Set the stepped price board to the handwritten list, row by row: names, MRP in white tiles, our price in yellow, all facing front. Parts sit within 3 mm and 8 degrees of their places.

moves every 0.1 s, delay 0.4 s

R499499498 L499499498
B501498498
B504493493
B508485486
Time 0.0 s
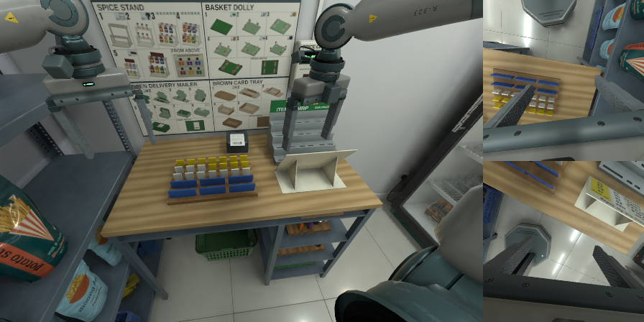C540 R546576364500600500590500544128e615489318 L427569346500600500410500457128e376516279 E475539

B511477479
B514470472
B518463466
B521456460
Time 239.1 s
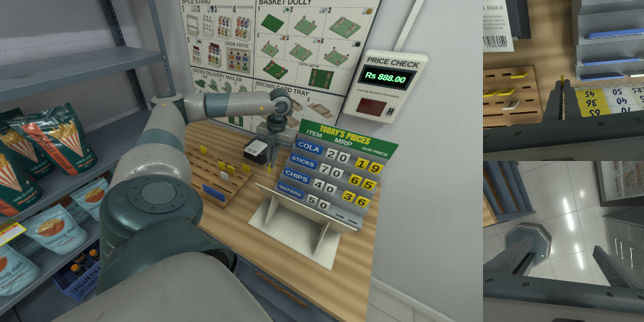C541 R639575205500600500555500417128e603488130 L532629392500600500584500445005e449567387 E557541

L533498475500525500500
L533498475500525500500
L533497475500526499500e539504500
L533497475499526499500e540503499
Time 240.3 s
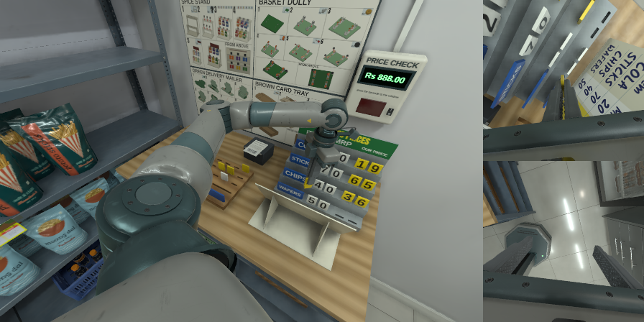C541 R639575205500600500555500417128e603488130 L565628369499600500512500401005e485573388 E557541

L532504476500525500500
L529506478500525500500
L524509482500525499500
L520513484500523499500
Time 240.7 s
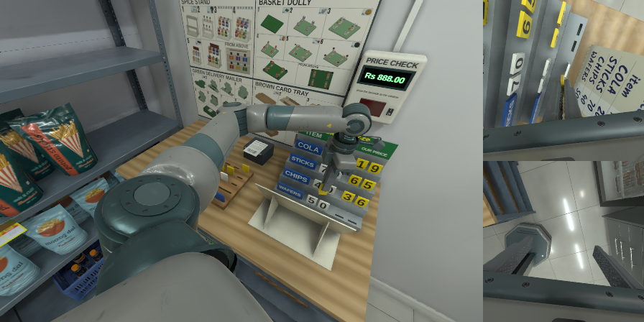C541 R639576205500600500555500417128e603488130 L576628361500600500483500401005e498574386 E557541

L516523487500516499500
L513531490
L508533494
L503528497
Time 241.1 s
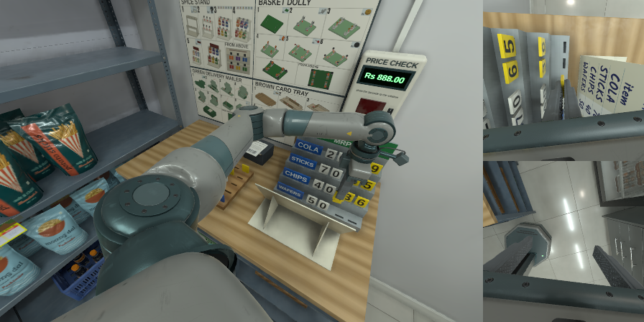C541 R639576205500600500555500417128e603488130 L586630355499600500456500410005e507575383 E557541

L500517499
hold
hold
L499499500500501500500
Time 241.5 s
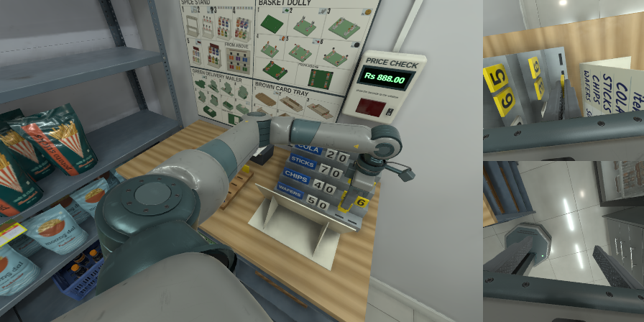C541 R639576205500600500555500417128e603488130 L590640352500600500447500415005e510580380 E557541

hold
hold
hold
L498502500
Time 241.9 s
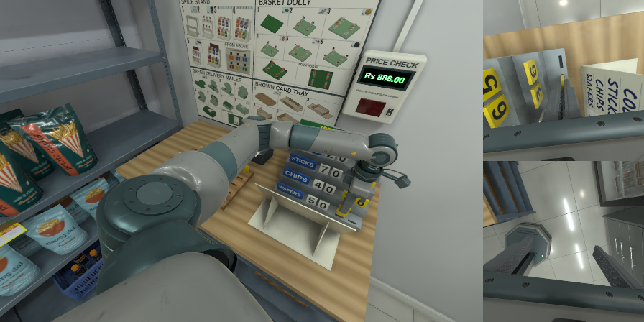C541 R639576205500600500555500417128e603488130 L590643352500600500447500415005e510581380 E557541

L498505500
L498509500
L498512500
L499511500
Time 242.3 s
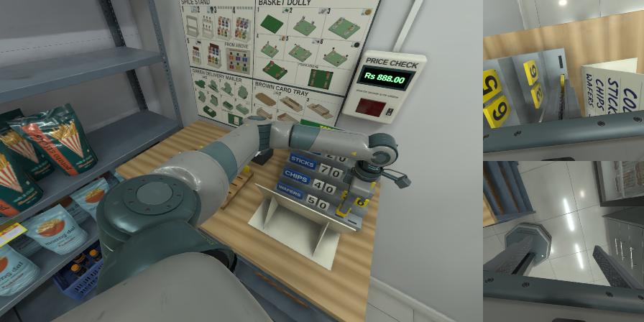C541 R639576205500600500555500417128e603488130 L590643352500600500446500416005e510581380 E557541

L499509500500500500513
L499505500
hold
hold
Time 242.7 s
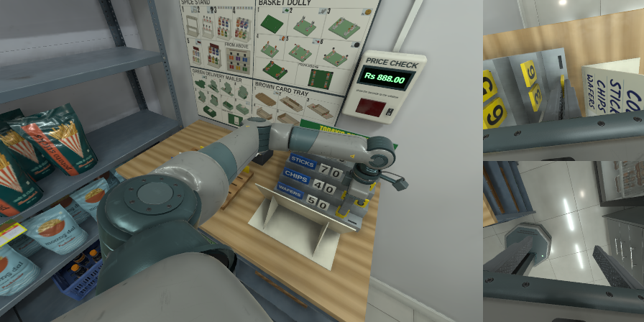C541 R639576205500600500555500417128e603488130 L590647352500600500446500416005e510583380 E557541

L499498500
L499491500
L498483500500499500500
L496478502500496500500
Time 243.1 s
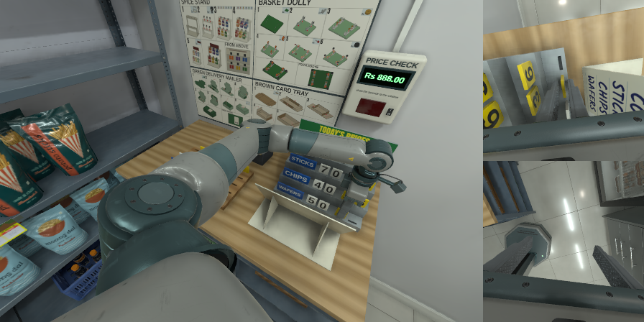C541 R639576205500600500555500417128e603488130 L590648352500600500446500416018e510584380 E557541

L491478505500492500500
L484481510500485500500
L476485516500480500500
L466490523500477500500
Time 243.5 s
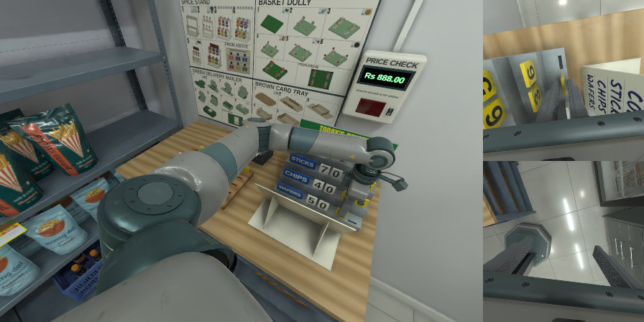C541 R639576205500600500555500417128e603488130 L590644352500600500447500415018e510582380 E557541

L458494528500476500500
L454496531500475500500
L453498531500476500500
L455500530500476500500
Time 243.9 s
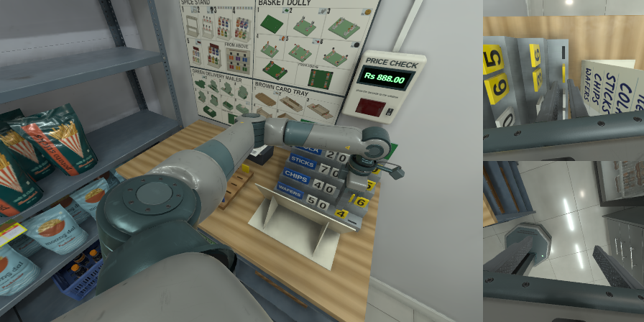C541 R639576205499600500555500417128e603488130 L583639356500600500465500406018e503580383 E557541

L457500529500475500503
L459500528500475500500
L459500527500474501500
L459499527500474501500
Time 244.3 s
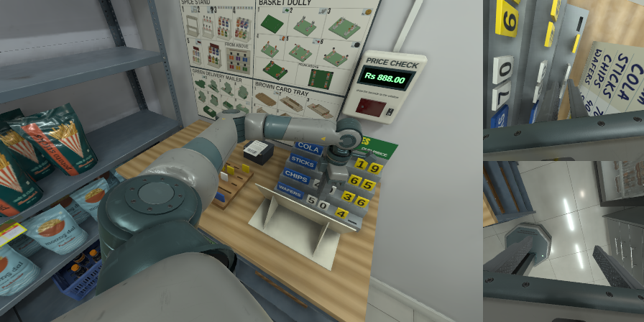C541 R639576205500600500555500417128e603488130 L569639366500600500492500400018e487578387 E557541

L459499527500474501500
L459500527500475500500
L459500527500475500500
L459500527500475500500
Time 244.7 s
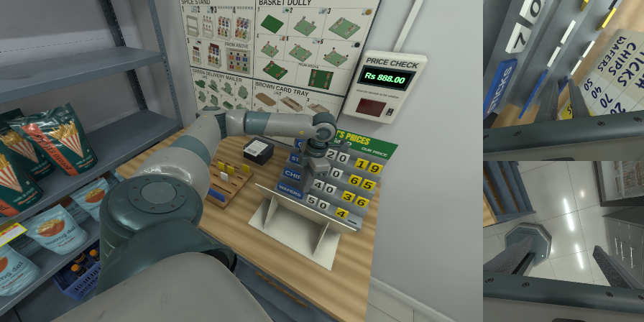C541 R639576205500600500555500417128e603488130 L556639375500600500521500402021e472577388 E557541

L459499527500474500500
L459499527500474500500
L459499527500474500500
L459499527501474500500
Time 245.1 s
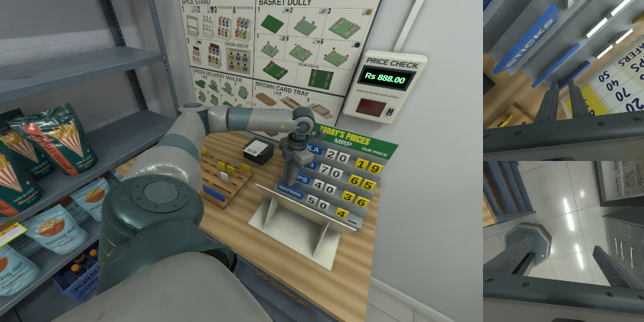C541 R639576205500600500555500417128e603488130 L543639384500600500547500412021e458574388 E557541

L460500527501475500503
L459500527501475501500
L460499528500475500500
L459499527500474500500
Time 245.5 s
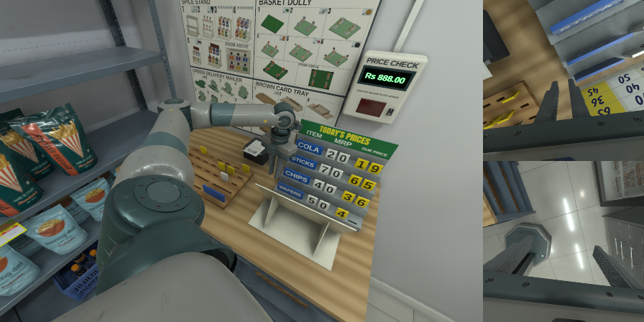C541 R639576205500600500555500417128e603488130 L530639393500600500571500430021e445570386 E557541

L459499527500474500500
L459499527500474500500
L460499527500474500500
L460499527500475500500
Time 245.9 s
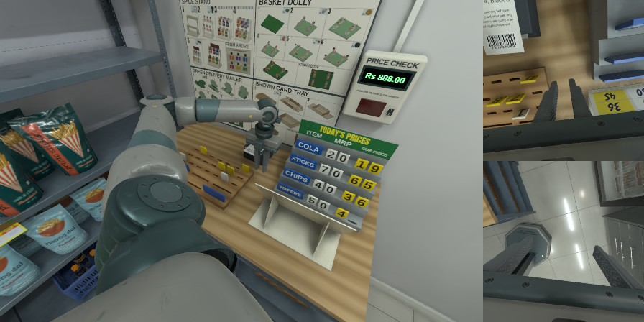C541 R639576205500600500555500417128e603488130 L517639402500600500588500453024e434565383 E557541

L460499527501475500500
L459500527501475501500
L459499526501474501500
L459499526500474500500
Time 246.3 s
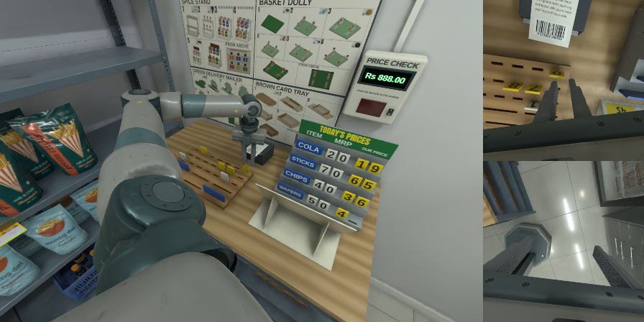C541 R640576205500600500555500417128e603488130 L504639411500600499598500480024e425560380 E557541

L459499527500474500503
L460499527500474500500
L460499527501475500500
L460500526501475500500
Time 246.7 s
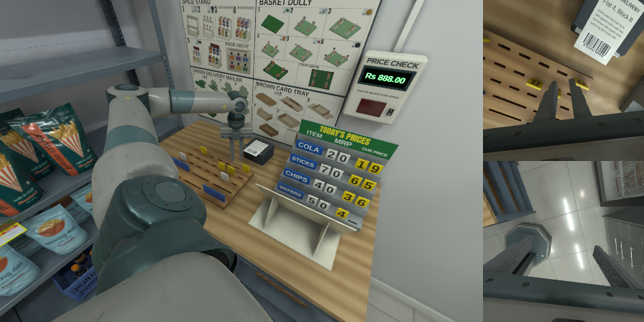C541 R640576205500600500555500417128e604488130 L491640420500600500600500509024e419556376 E557541

L458499526501475501500e491496496
L457499528501475501500e493499496
L455499530501476500500
L452500532500476500500
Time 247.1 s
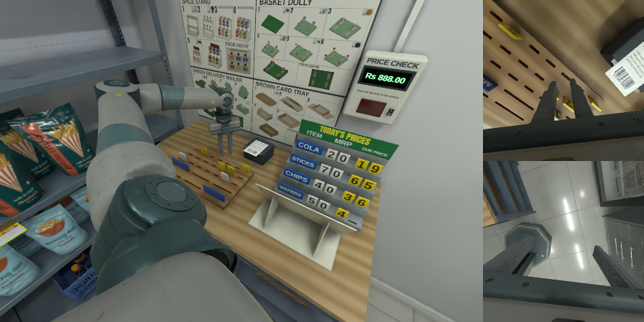C541 R640576205500600500555500417128e604488130 L478640429500600500593500537027e415553374 E557541

L452501531500476500500
L458503527500475500500
L466504522501476501500
L477505515501480501500
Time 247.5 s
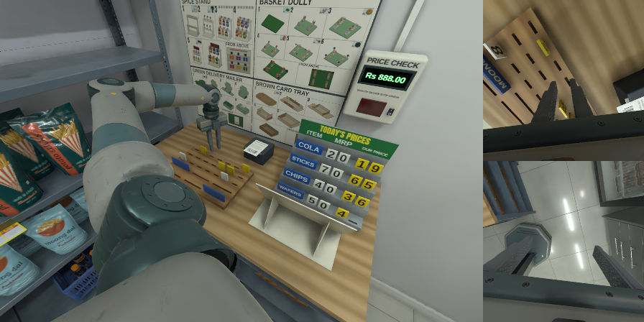C541 R640575205500600500555500417128e604488130 L463640438500600500579500561027e413552373 E557541

L486506509501485501500
L493504504
hold
hold
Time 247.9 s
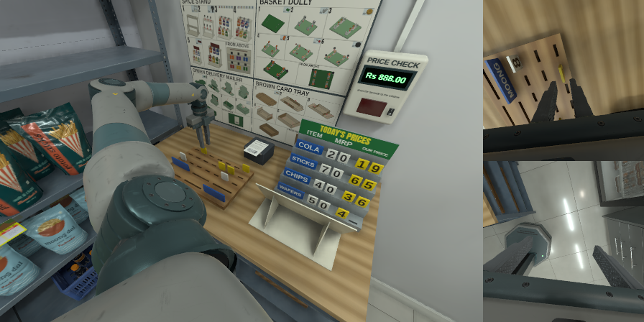C541 R640575205500600500555500417128e604488130 L451642446500600499560501580027e414552373 E557541

hold
L499507498
L499514498500499500500
L500520498
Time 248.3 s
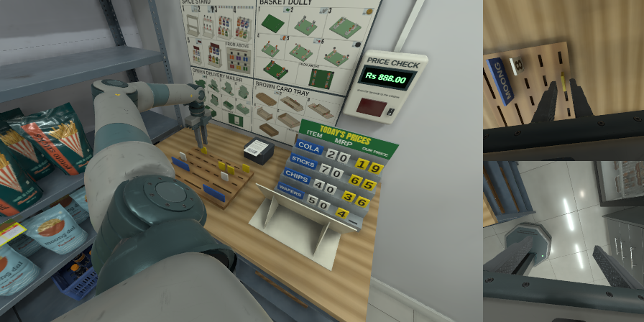C541 R640575205500600500555500417128e604488130 L449643448500600500554500584027e414553373 E557541

L500520499
L500514499
L500506499501500500500
hold
L499499498501500500473
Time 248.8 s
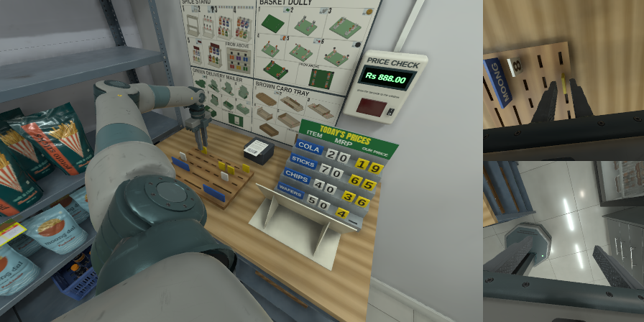C541 R640575205500600500555500417128e604488130 L449648448500600499553501585027e416554374 E557541

hold
hold
hold
L500497499
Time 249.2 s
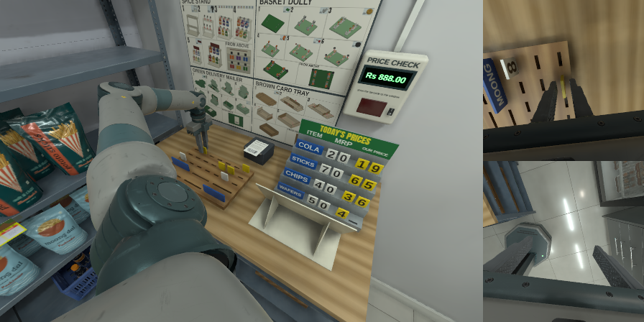C541 R640575205500600500555500417128e604488130 L450651448500600500553500585027e416555374 E557541

L500490499
L500480498
L502464497
L506451494500501500500
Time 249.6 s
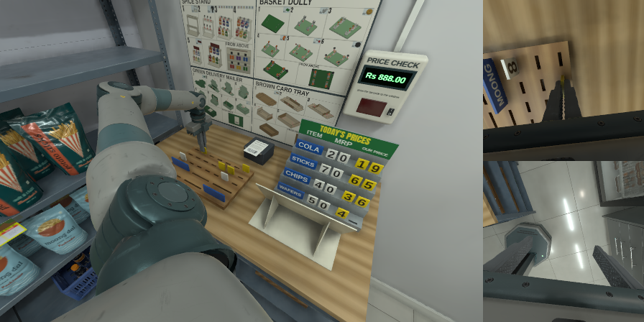C541 R640575205500600500555500417128e604488130 L449651448500600500553500585005e416554374 E557541

L512451490500504500500
L517459486499509500500
L523470482499516500500
L528478480499521500500
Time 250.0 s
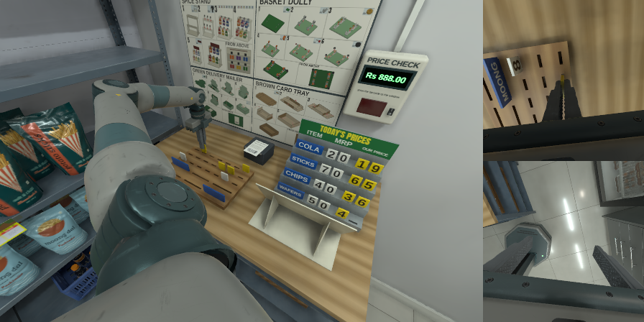C541 R640575205500600500555500417128e604488130 L450642447500600501553500585005e414552373 E557541

L533484476500523500500
L537488473500524500500
L540491470500524499500
L541494470500525499500
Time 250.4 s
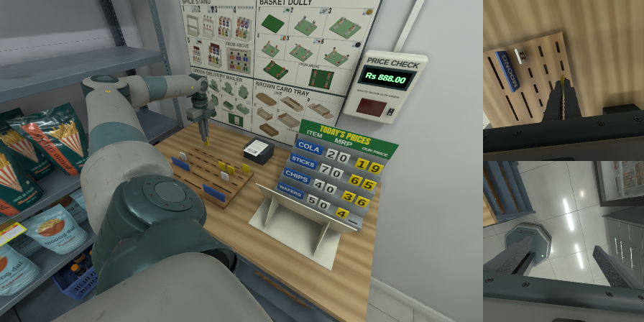C541 R640575205500600500555500417128e604488130 L457630443500600500565500576005e412549372 E557541

L542496469499525499500
L542497469499525500500
L542498470499525500500
L541498470500525500500
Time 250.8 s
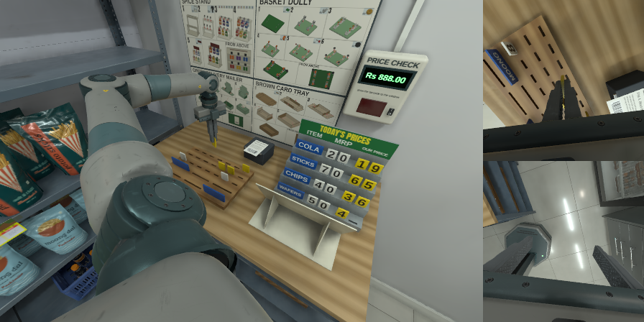C541 R640575205500600500555500417128e604488130 L470627434500600501583500556005e412549372 E557541

L541497470500525500500
L541497470500525500500
L541497470500525500500
L541497470499525499500
